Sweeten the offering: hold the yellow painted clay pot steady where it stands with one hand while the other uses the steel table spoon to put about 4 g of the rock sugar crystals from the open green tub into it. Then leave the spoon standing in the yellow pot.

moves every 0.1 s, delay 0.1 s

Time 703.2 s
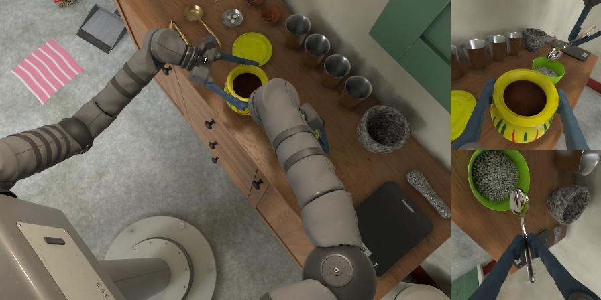C574 R563712314556582488575457550007e544632245 L522722363588542477475500403115e404720326

hold
R500503501499500499500
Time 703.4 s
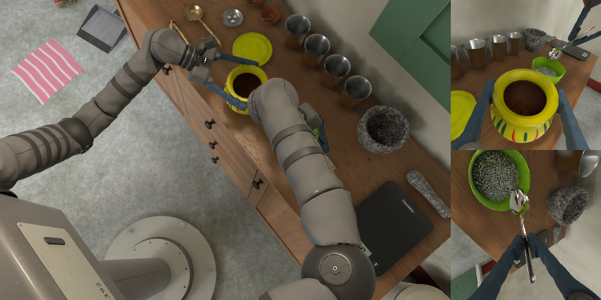C574 R563712314556582488575457550007e544631245 L522722363588542477475500403115e404720326

R499508501498500497500
R499516501497500495500
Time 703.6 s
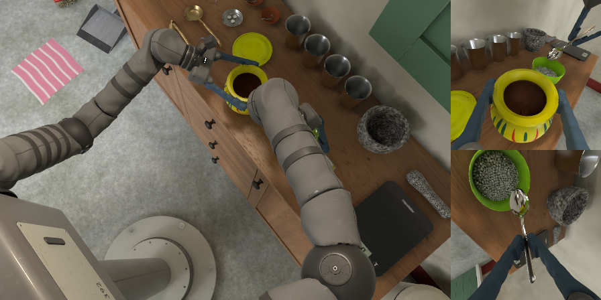C574 R563712314556582488575457550007e544632246 L522722363588542477475500403115e404720326

R498522501496500494500
R498524501495500494500
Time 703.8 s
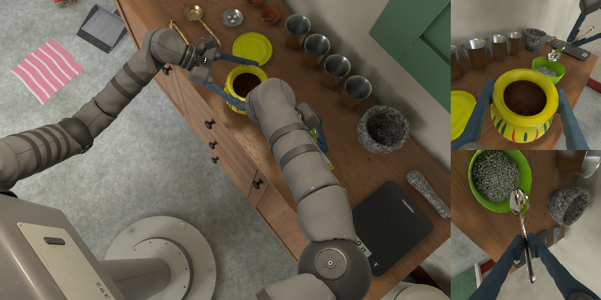C574 R563715315558580486574455551007e542634248 L522722363588542477475500403115e404720326

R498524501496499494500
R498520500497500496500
